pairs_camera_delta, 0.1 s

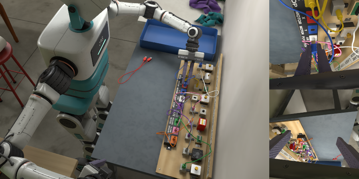R -63 308 897, 32 12 94, -82 -46 34, 128. L 272 -40 1297, -14 97 19, 98 16 -10, 15. Base. Camera 1124, 1 -60 -80

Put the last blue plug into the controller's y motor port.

R: position x=+0 y=+0 z=+0 grip=+1 | L: position x=+0 y=+15 z=+23 rotation rx=-2.5 ry=+2.7 rz=+3.6 grip=-15 | base forward=+0 left=+0 turn_left=+0.0
